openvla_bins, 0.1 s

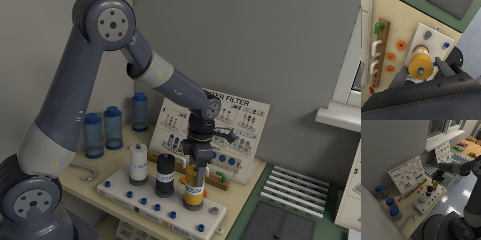R 45 158 884, -8 89 46, 18 46 -87, 74. Base. Camera 686, 6 -89 -45

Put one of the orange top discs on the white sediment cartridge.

127 114 125 127 127 127 171 128 128 128
